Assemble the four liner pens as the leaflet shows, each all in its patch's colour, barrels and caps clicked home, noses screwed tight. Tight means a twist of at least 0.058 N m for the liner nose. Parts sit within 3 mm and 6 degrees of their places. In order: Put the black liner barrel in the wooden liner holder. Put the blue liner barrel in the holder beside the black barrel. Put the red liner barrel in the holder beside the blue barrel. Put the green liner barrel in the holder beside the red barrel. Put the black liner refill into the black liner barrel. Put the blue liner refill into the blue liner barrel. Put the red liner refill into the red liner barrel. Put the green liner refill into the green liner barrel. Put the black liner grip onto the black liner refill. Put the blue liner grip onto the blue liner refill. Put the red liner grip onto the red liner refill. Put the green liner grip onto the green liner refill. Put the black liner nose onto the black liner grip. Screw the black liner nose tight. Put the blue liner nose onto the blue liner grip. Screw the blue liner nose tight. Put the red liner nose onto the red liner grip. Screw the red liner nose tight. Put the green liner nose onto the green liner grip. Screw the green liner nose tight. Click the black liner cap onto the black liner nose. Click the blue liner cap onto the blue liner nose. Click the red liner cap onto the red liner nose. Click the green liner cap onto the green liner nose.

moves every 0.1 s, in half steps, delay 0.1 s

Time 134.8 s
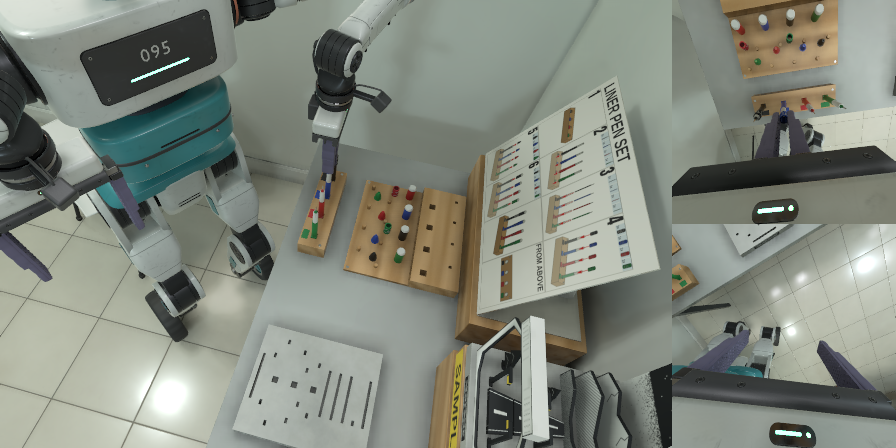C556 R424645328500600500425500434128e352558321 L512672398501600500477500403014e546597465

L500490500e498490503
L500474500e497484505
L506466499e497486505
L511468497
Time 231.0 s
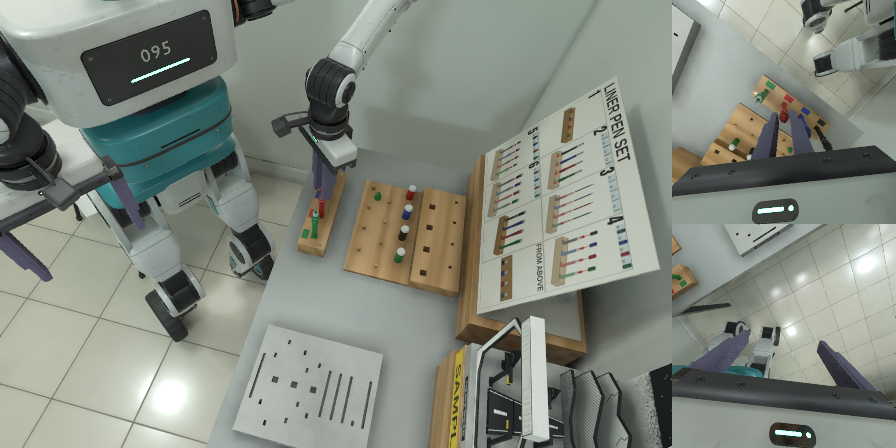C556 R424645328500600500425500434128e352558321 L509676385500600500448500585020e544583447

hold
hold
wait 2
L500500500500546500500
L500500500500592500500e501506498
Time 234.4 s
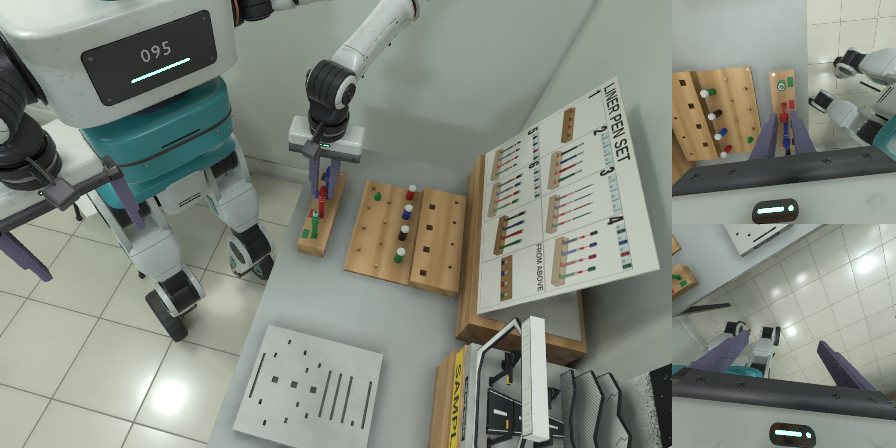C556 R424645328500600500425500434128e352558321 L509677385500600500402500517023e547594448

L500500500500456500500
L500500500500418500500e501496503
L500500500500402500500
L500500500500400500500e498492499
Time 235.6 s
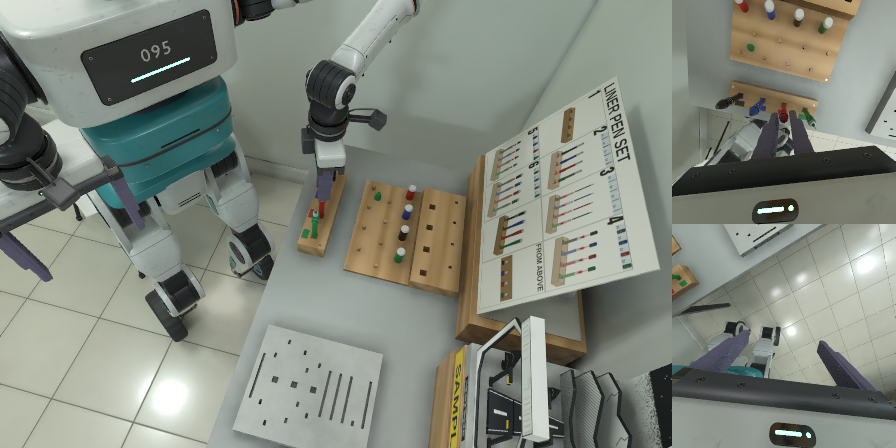C556 R425645328500600500425500434128e352558321 L509677385500600500524500403021e546591448

L500500500500398500500e499492502
L500500500500398500500
L498500499500400500500
L500500500500400500500e497490498
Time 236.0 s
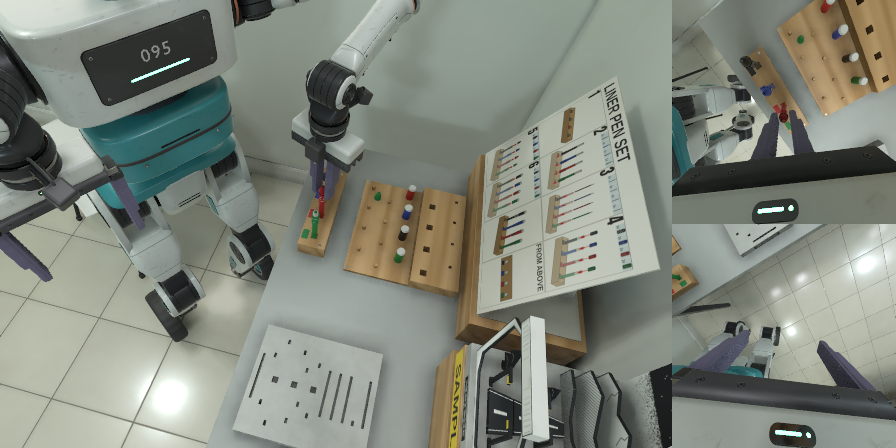C556 R424645328500600500425500434128e352558321 L509677385500600500585500448021e546590448

L500500500500400500500
L500500500498400499500
L499500502500400500500
L500500500500400500500e497490498
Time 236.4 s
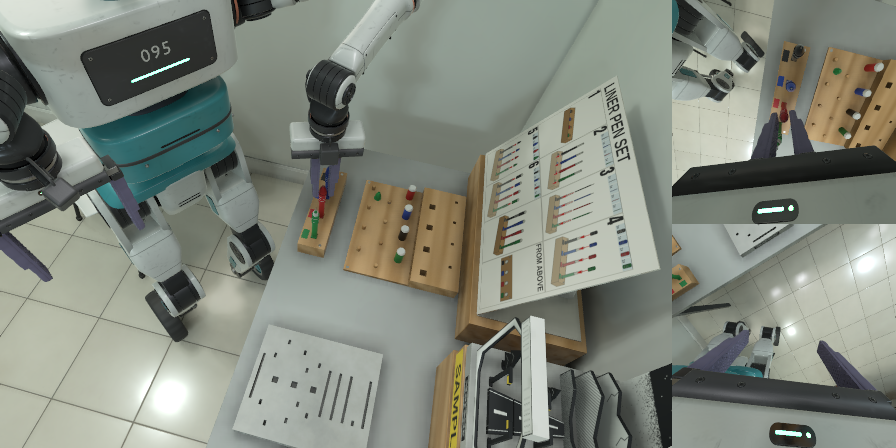C556 R424645328500600500425500434128e352558321 L509677385500600500598500522021e545589448

L501500498500398500500
L500500500500398500500
L500500500500400500500e497490498
L500500500500400500500
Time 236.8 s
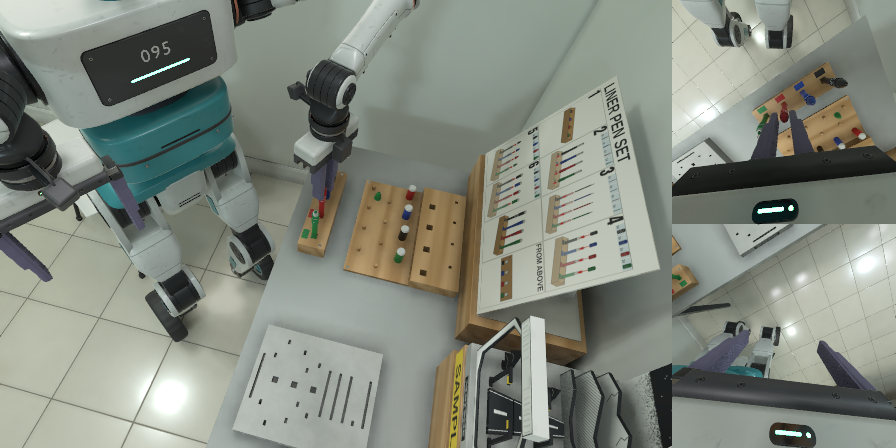C556 R424645328500600500425500434128e352558321 L509677385500600500553500584021e545587448

L500500500500400500500
L500500500500406500500e496490495
L500500500500442500500
hold
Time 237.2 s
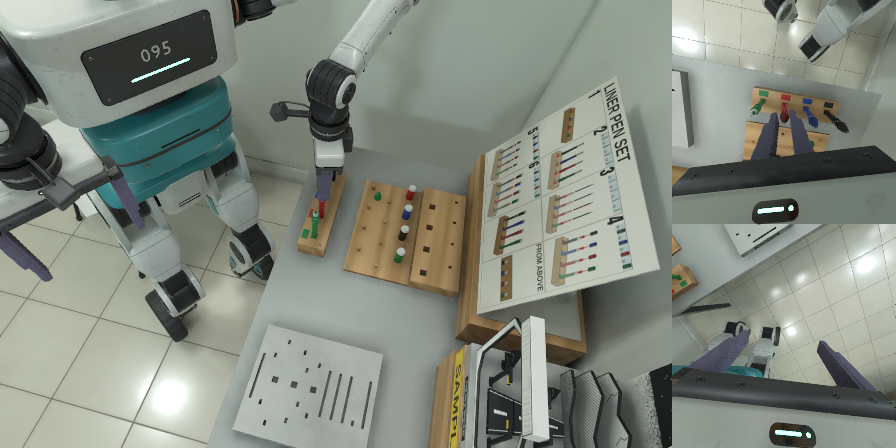C556 R425645328500600500425500434128e352558321 L509677385500600500486500599021e544585447

L500500500500498500500
L500500500500500500479
hold
hold
hold
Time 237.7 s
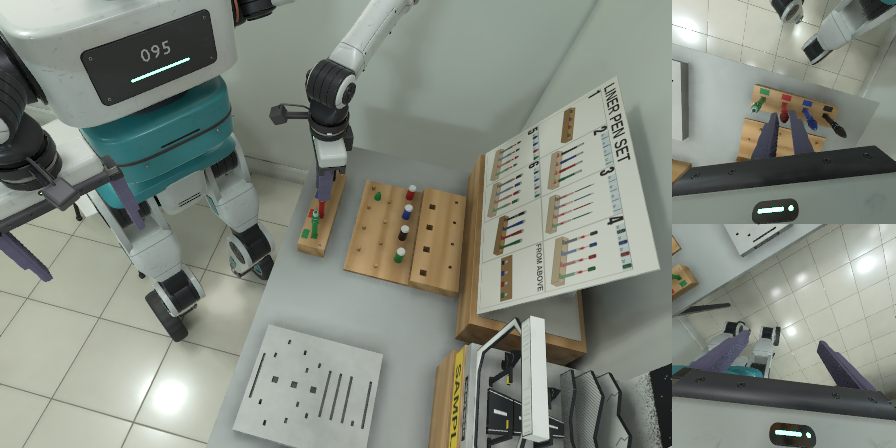C556 R424645328500600500425500434128e352558321 L509677385500600500482500598020e544585447

hold
L500500500
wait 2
L500500500500542500500
L500500500500586500500
L500500500500598500500
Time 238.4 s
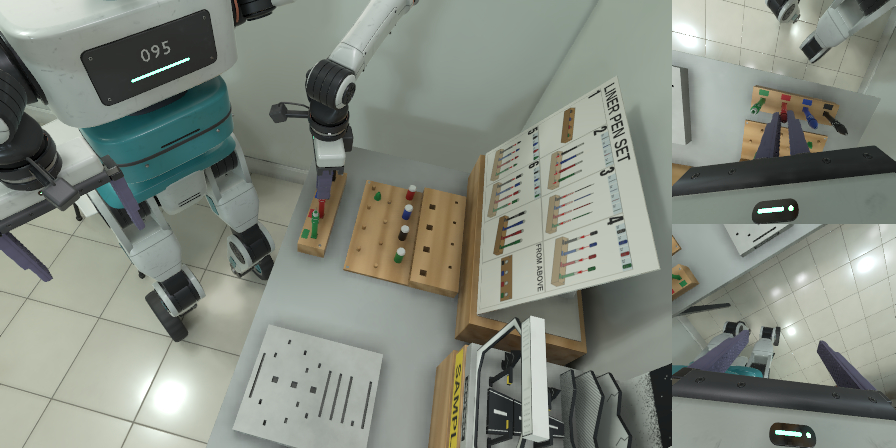C556 R424645328500600500425500434128e352558321 L509677385500600500496500600013e544585447

L500500500500598500500e499502497
L500500500500600500500
L500500500500600500500
L500500500500600500500
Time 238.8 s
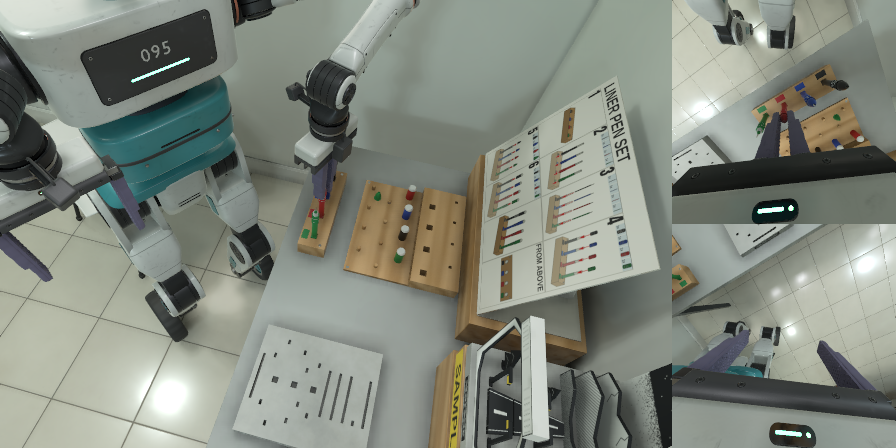C556 R424645328500600500425500434128e352558321 L509677385500600500566500575013e545587447

L502500501500600500500e500502500
L500500500500600500500
L500500500498600499500
L500500500498600499500
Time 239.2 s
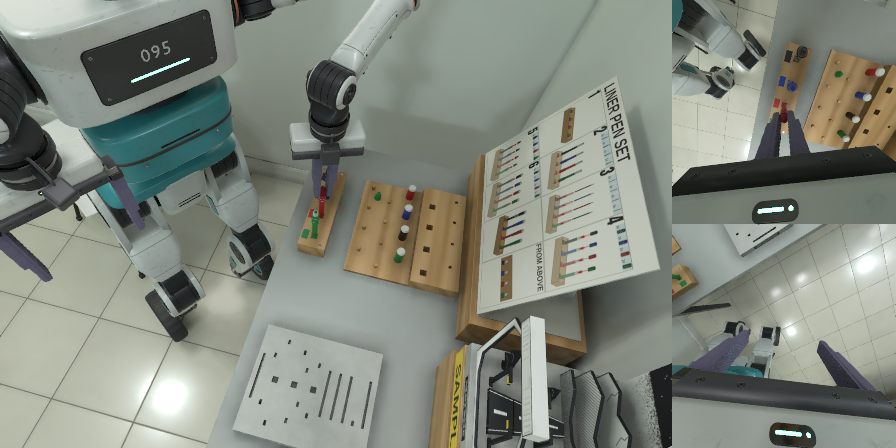C556 R424645328500600500425500434128e352558321 L509677385500600500600500508013e545588447

L500500500500600500500
L501500498500600500500e499500497
L501500498500598500500
L500500500498598499500
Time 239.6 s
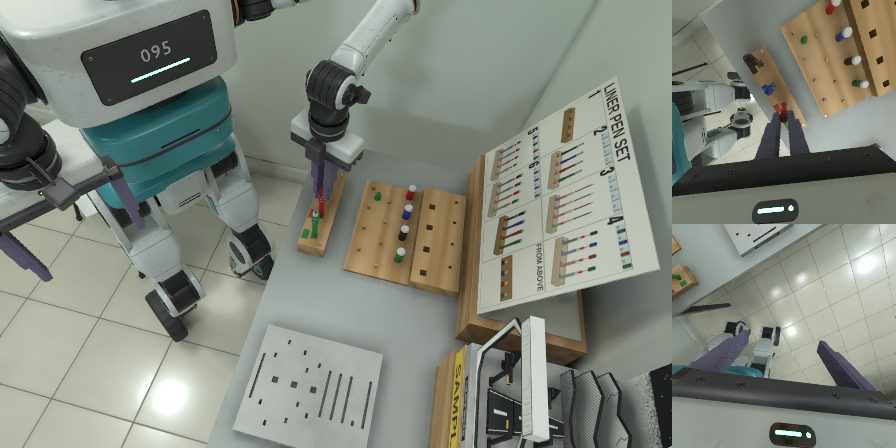C556 R425645328500600500425500434128e352558321 L509677385500600500577500436013e546590448

L500500500498600499500
L500500500500600500500e500502500
L501500498500600500500
L501500498500600500500
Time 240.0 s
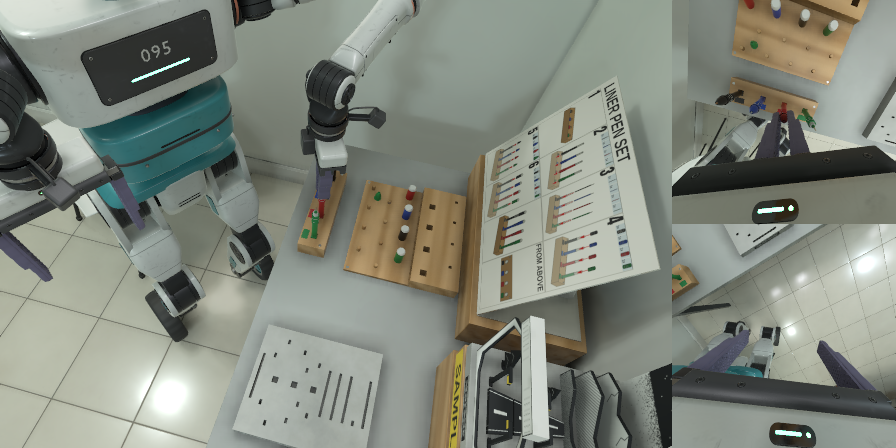C556 R425645328500600500425500434128e352558321 L509677385500600500511500401013e546591448

L500500500498600499500
L500500500498600499500e501502503
L500500500500598500500
L501500498500588500500
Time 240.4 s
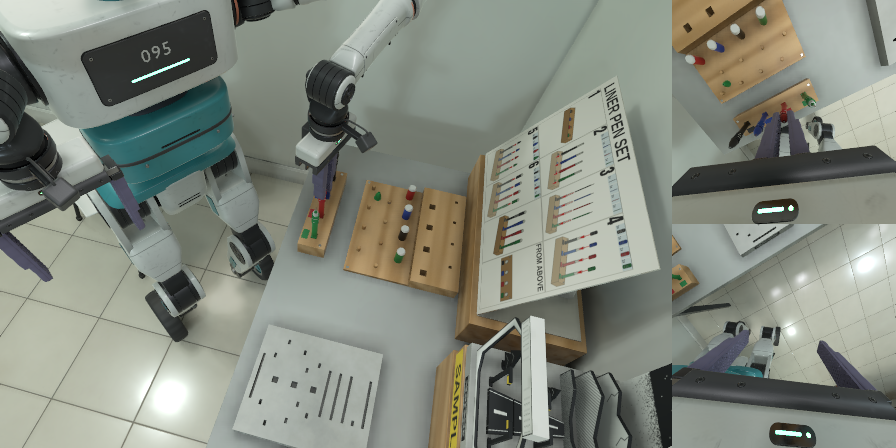C556 R425645328500600500425500434128e352558321 L509677385500600500438500421013e546593448

L500500500500574500500
L500500500500560500500e500498500
L500500500500548500500
L500500500500528500500
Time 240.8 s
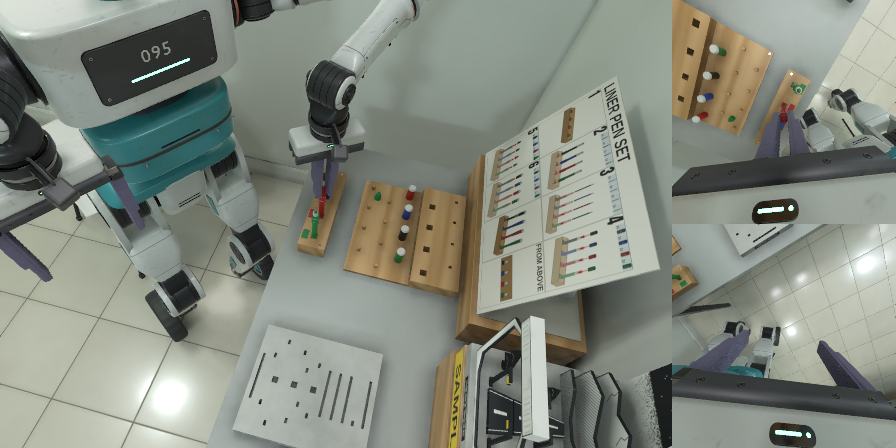C556 R425645328500600500425500434128e352558321 L509677385500600500405500468014e547594448

hold
hold
L500500500500500500510
L500500500500500500508
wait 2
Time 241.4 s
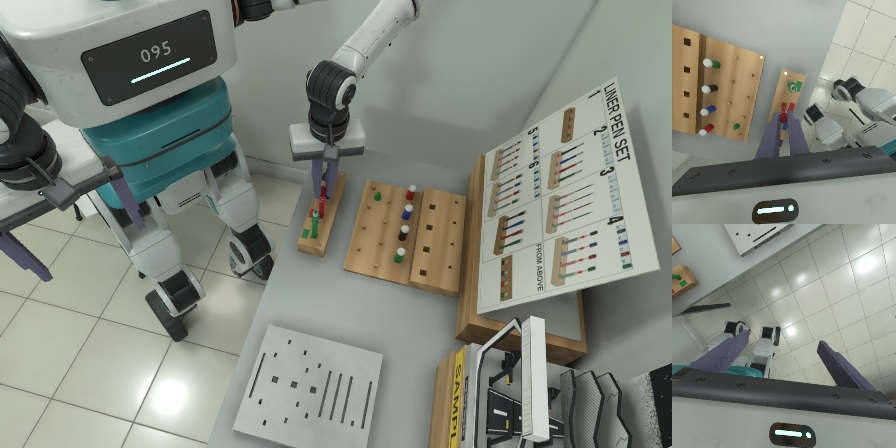C556 R424645328500600500425500434128e352558321 L509677385500600500402500480013e547594448

hold
hold
hold
hold
L500480500500484500500
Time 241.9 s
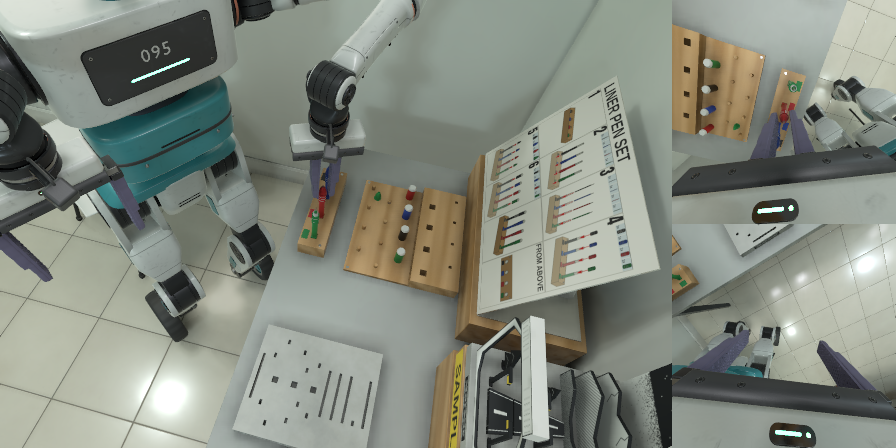C556 R424645328500600500425500434128e352558321 L509677385500600500402500480021e547594448

L504462500500468500500
L528462494500462500500
L552476492500462500500
L567504506500462500500
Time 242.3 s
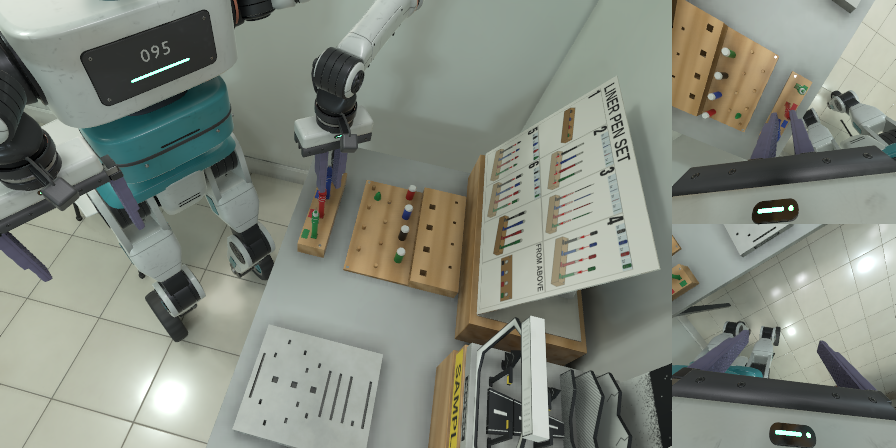C556 R424645328500600500425500434128e352558321 L513670384500600500409500458021e546592450

L573532527500462500500e501518550
L568548542500462500500
L559552549501462498500
L556554554501462498500
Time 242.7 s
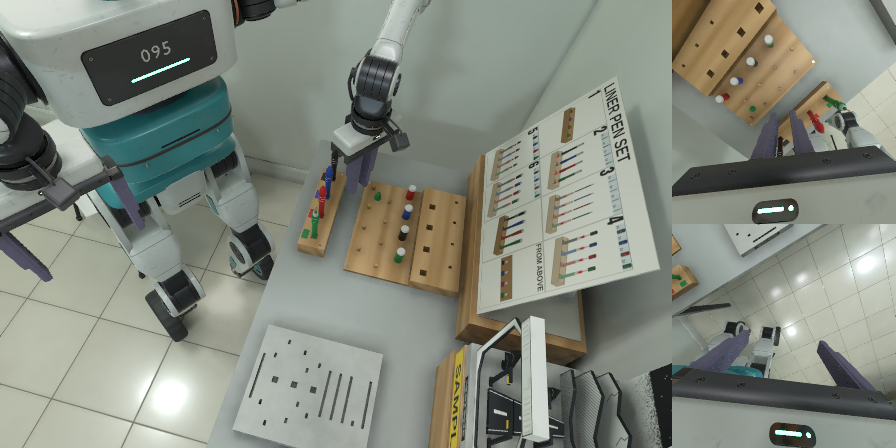C556 R425645328500600500425500434128e352558321 L529678391499600500426499433021e546596461

L556554554498462499500
L554556550498464499500
L548556544501468498500
L530552528501480498500
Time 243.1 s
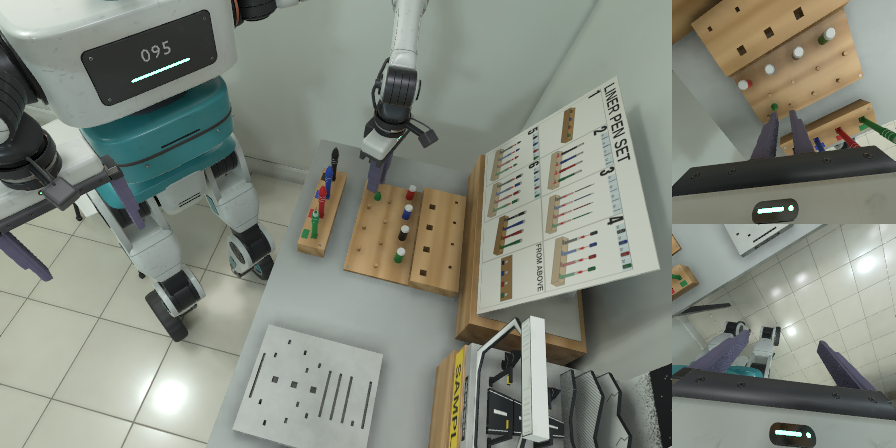C556 R425645328500600500425500434128e352558321 L541690402500600499448499415021e545603474

L512542510e500504496
L503522502e501496494
Le501498498
hold
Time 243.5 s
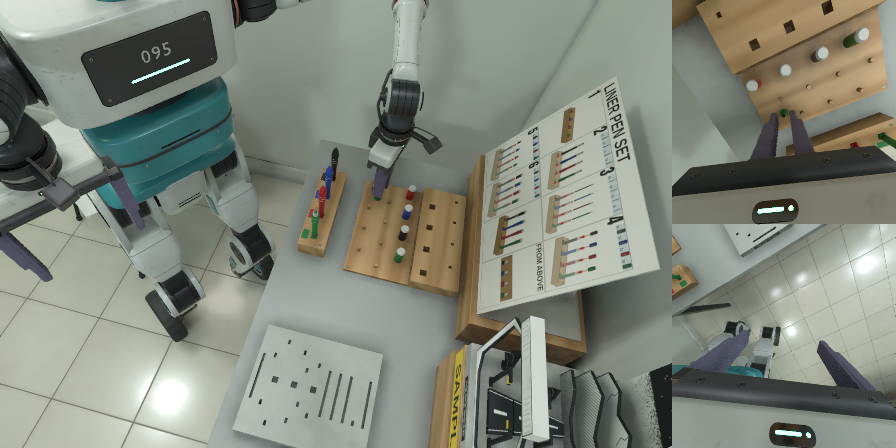C556 R425645328500600500425500434128e352559321 L544697404500600500453500412021e544605476

hold
L500516500
L499528502
L499530502
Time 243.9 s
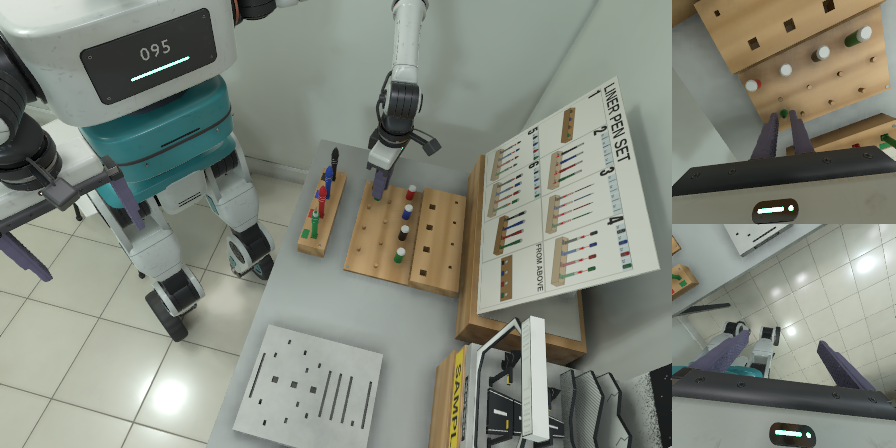C556 R424645328500600500425500434128e352558320 L544700405500600500453500412021e544605475

L500526500
L500516500
hold
hold
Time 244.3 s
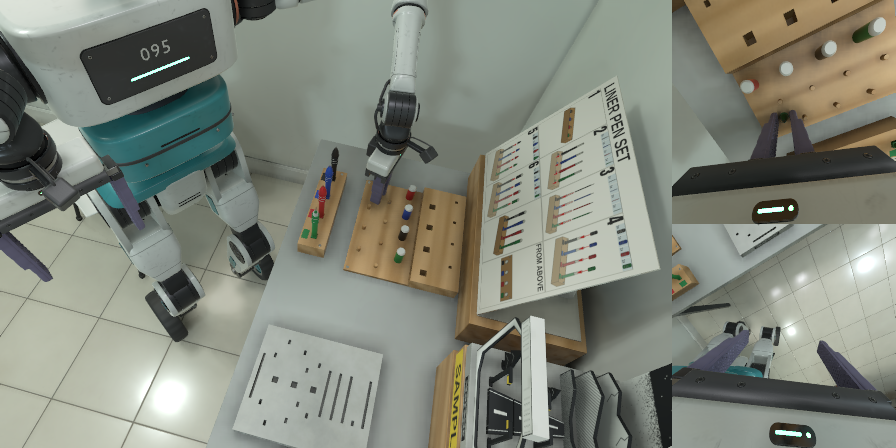C556 R425645328500600500425500434128e352558321 L543704405500600500452500412021e545607474

L500498500500500500478
hold
L500500500
hold
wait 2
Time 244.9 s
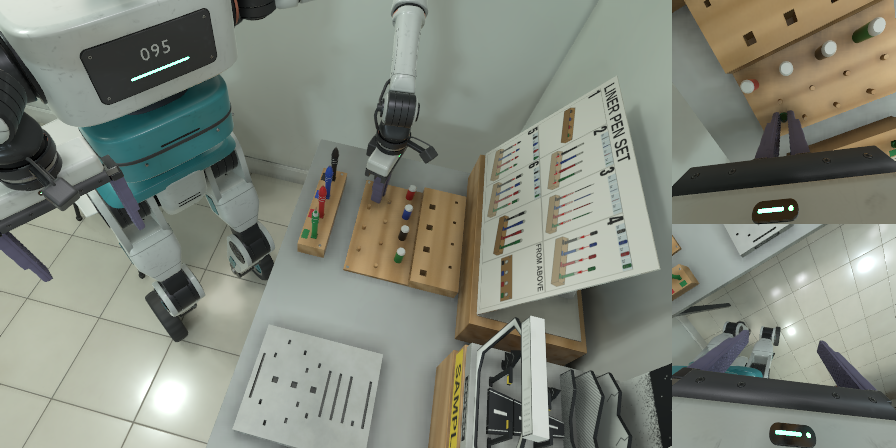C556 R424645328500600500425500434128e352558321 L543704405500600500452500412014e545607474

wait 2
L500476500
L499452497500494500500
L491440487500462500500
L482438477502426501500
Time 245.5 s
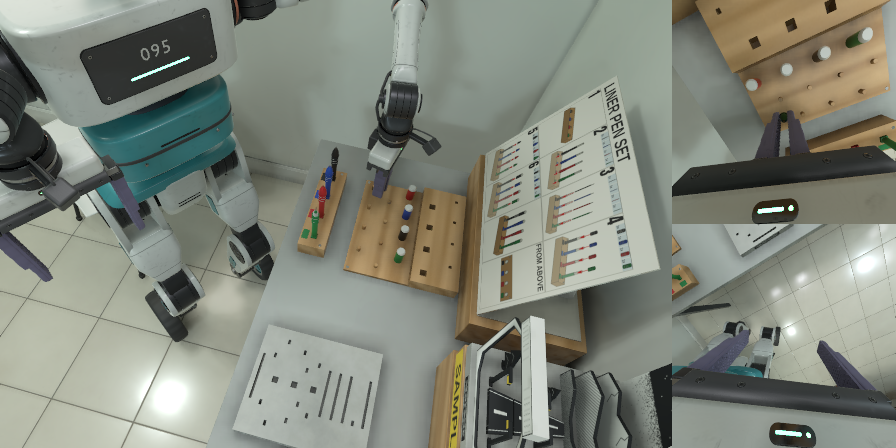C556 R424645328500600500425500434128e352558320 L543697404501600499458500409014e544605475

L466444460502408501500e509476463
L452452444500402500500e512470444
L449456438500400500500e511472434
L449456438499398502500e506470433
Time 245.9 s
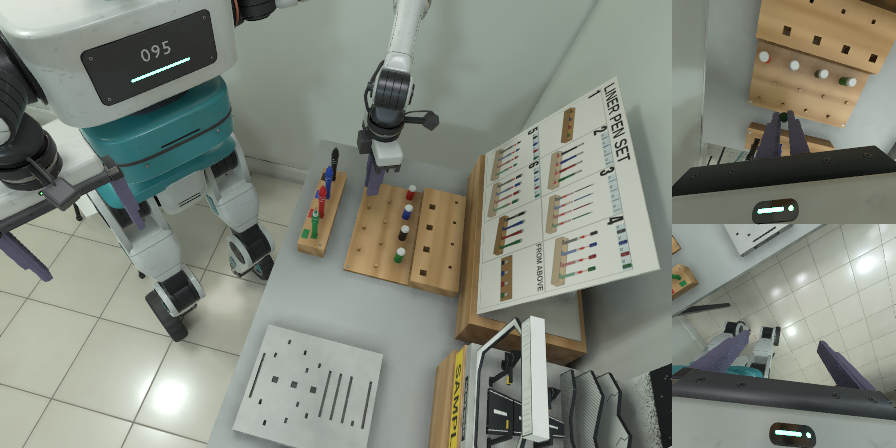C556 R424645328500600500425500434128e352558321 L535685394501600500527500404014e546600468

L449456438499398502500
L449456438499398502500
L448456437497398501500
L448458439498398499500e489462432
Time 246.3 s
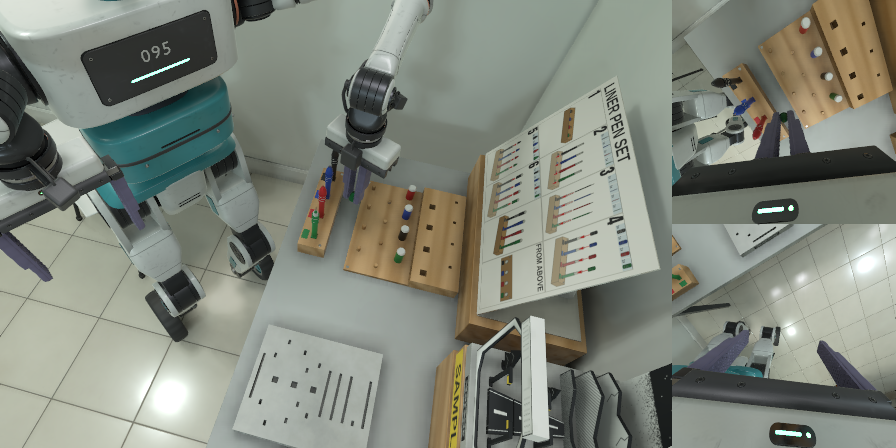C556 R425645328500600500425500434128e352558321 L524675380500600501587500451014e547594452

L441464451500398500500e484460436
L436472467499404502500e482466449
L441486492499426502500
L453496508499452502500
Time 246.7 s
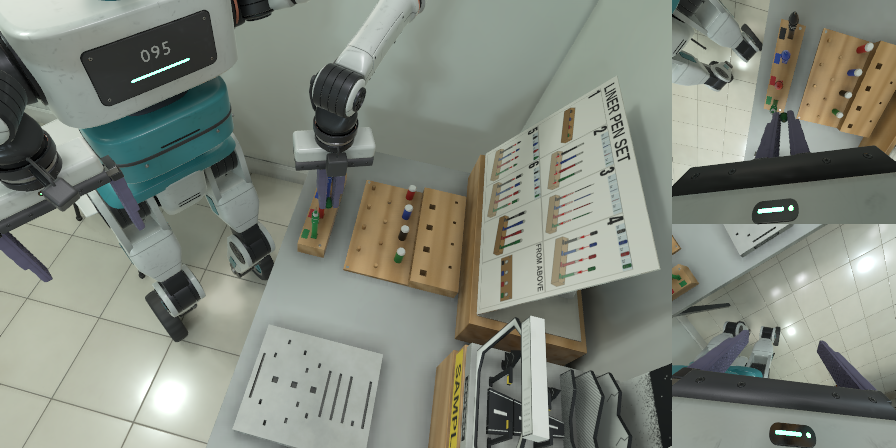C556 R424645328500600500425500434128e352558321 L510668371500600500598500522014e543586438

L473502509500478500500
L493502503500494500500
hold
hold
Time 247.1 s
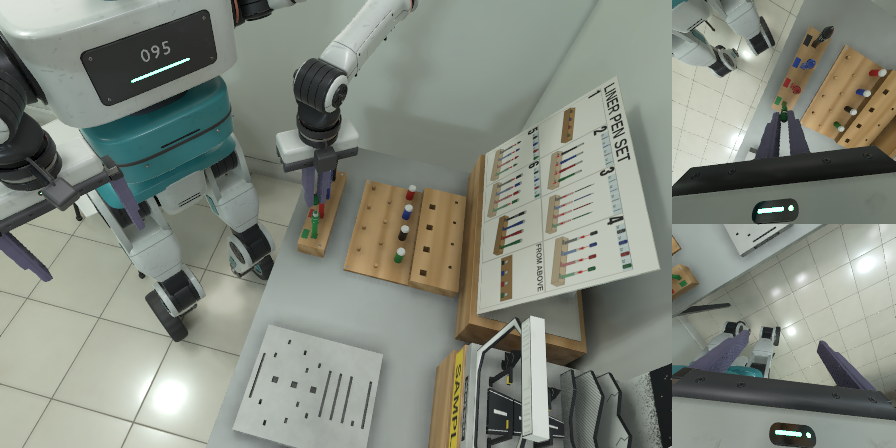C556 R424645328500600500425500434128e352558321 L505668373500600500593500537014e542584436

L503514495
L504528490
L503530492
L501526498
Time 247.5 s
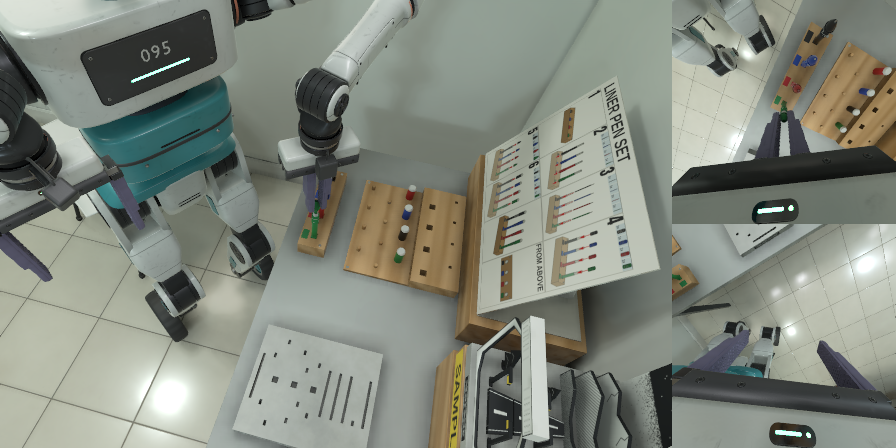C556 R424645328500600500425500434128e352558321 L506672371500600500593500537014e542586435

L500518500
L500514500
hold
hold
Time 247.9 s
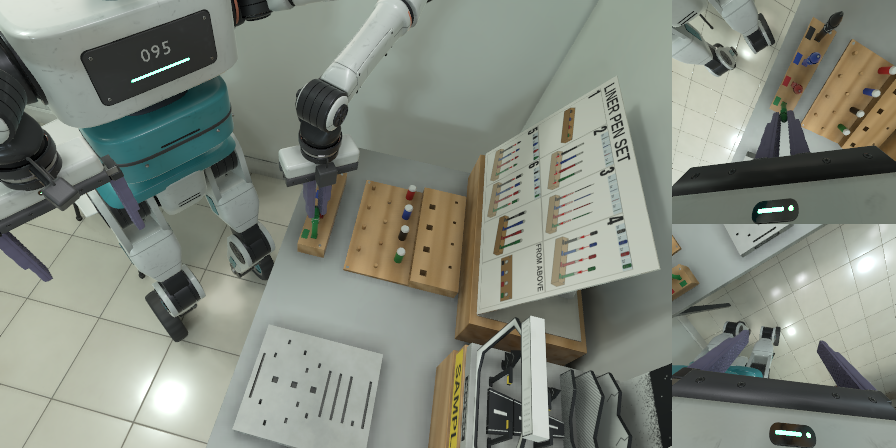C556 R424645328500600500425500434128e352558321 L506676371500600500593500537014e543588434

L500502500500546500500
L500502500500592500500e502506501
L500502500500606500500
L500502500500606500500
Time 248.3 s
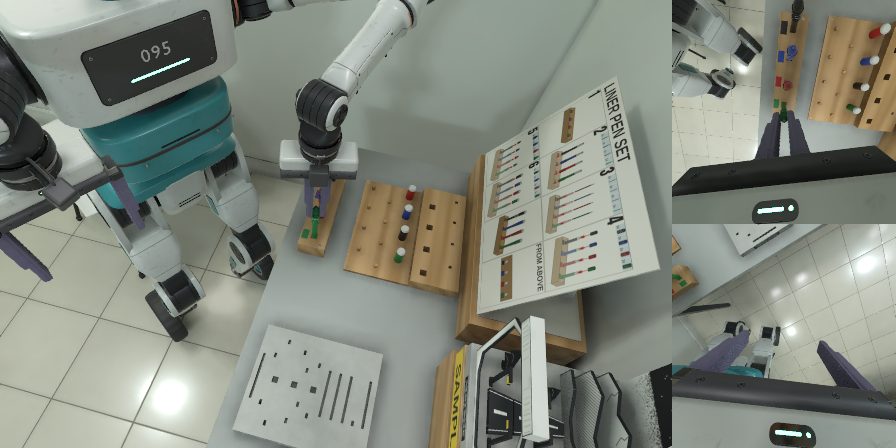C556 R424645328500600500425500434128e352558321 L506676371500600500600500493014e543588434

L500502500500608500500
L500502500500608500500e503508502
L500502500500608500500
L500502500500606500500
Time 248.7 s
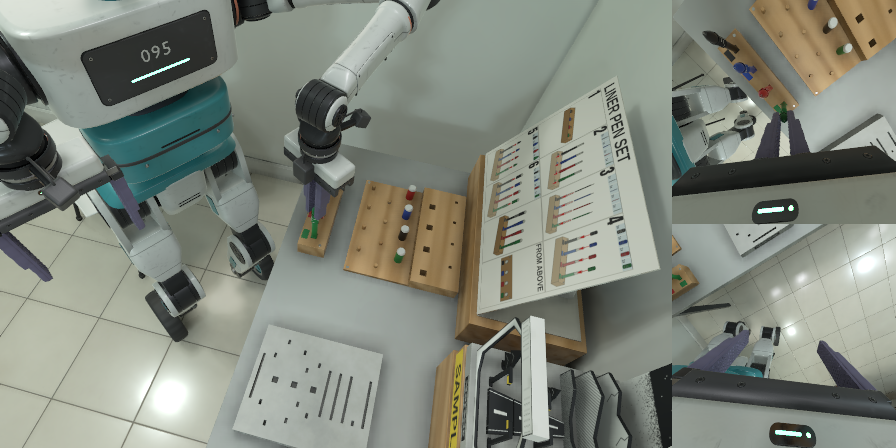C556 R425645328500600500425500434128e352558321 L506676371500600500563500422014e544591434

L500502500500606500500e503510502
L500502500500606500500
L500502500500606500500e502506501
L500502500500606500500
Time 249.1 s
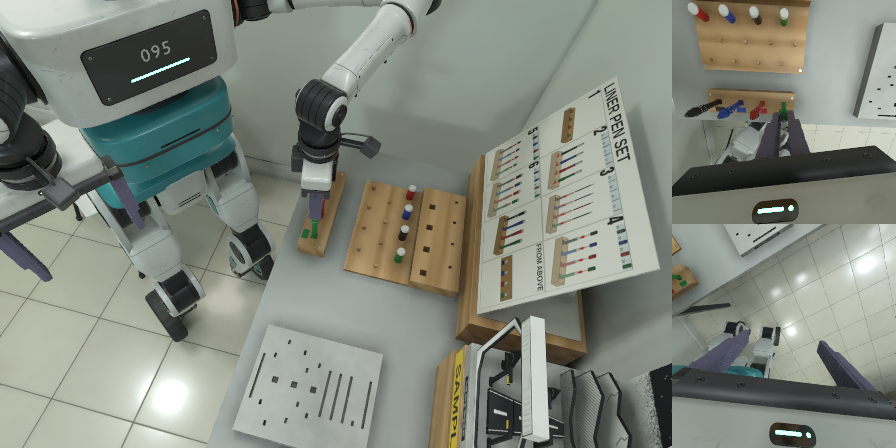C556 R424645328500600500425500434128e352558321 L506676371500600500486500401014e544593434

L500502500500608500500
L500502500500608500500e502506501
L500502500500606500500
L500502500500606500500
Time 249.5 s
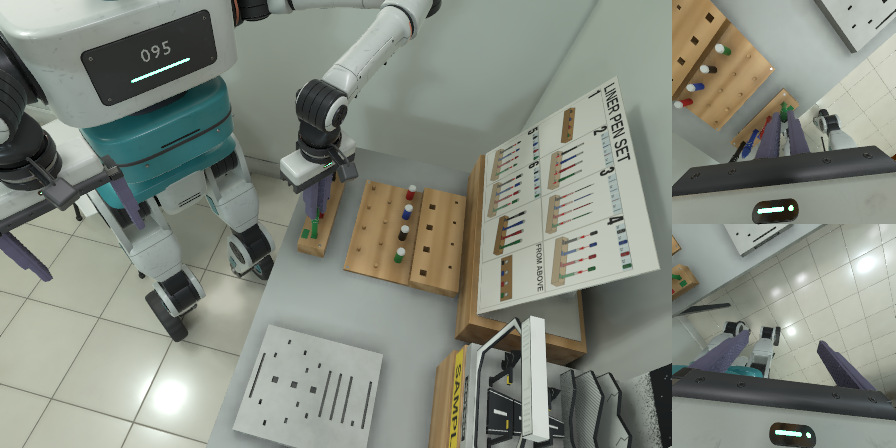C556 R424645328500600500425500434128e352558321 L506676371500600500418500443014e545595434

L500502500500606500500e502506501
L500502500500598500510
L500502500500560500507
L501502498500520500500
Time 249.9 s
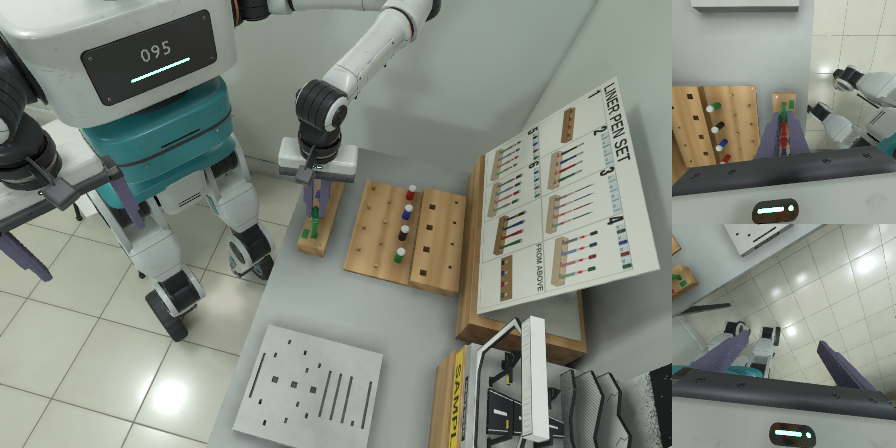C556 R424645328500600500425500434128e352558321 L506676371500600500401500514016e545596434

hold
L500500500500492500500
L500500500500454500500
L500500500500412500500e499490502
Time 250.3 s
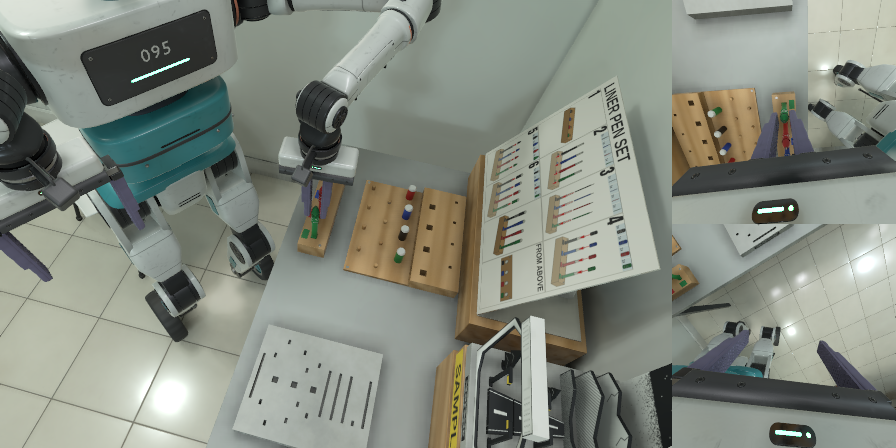C556 R424645328500600500425500434128e352558321 L506676371500600500401500511021e545597434

L500500500500394500500
L500500500500392500500
L500500500500392500500
L500500500500392500500e499488502
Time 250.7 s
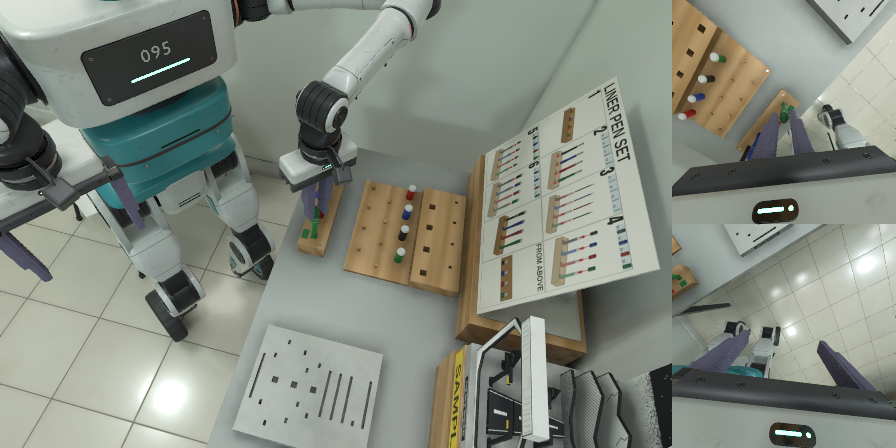C556 R424645328500600500425500434128e352558321 L506676371500600500423500436021e545595434

L500500500500392500500
L499500502500392500500
L500500500500392500500
L500500500500392500500e499490502
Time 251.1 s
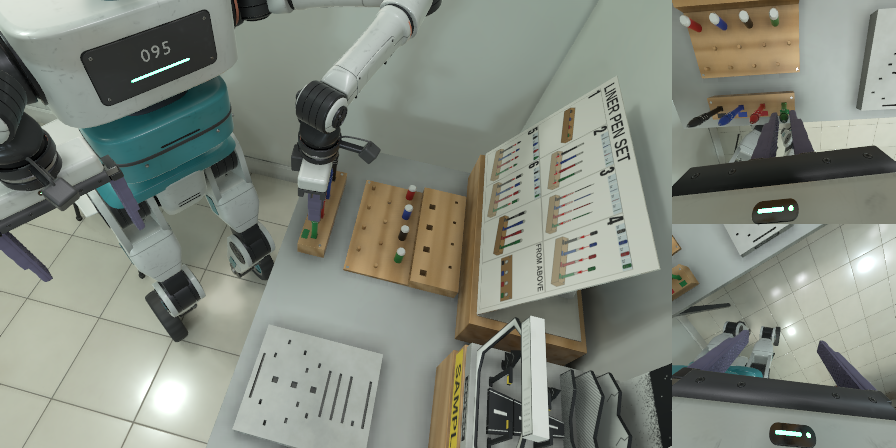C556 R424645328500600500425500434128e352558321 L506676371500600500496500400021e544594434

L500500500500392500500
L500500500500392500500e497486501
L500500500500392500500
L500498500500392500500
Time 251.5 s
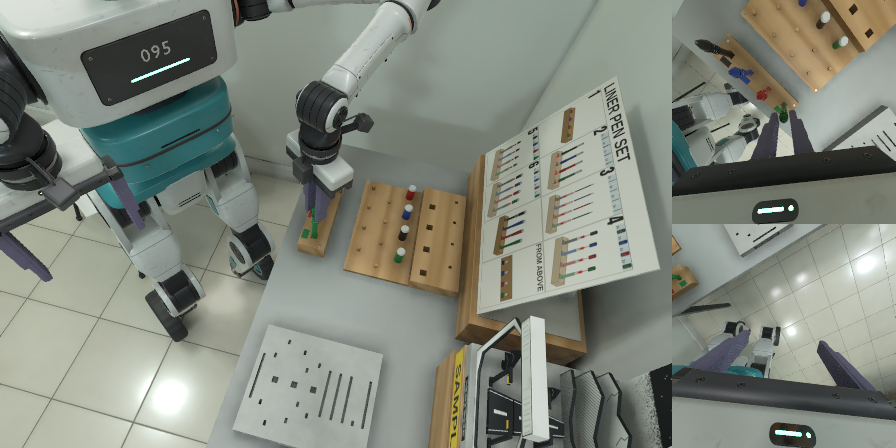C556 R424645328500600500425500434128e352558321 L506676371500600500571500430021e544591434

L500500500500392500500
L500500500500392500500e496486500
L500500500500392500500
L500500500500392500500
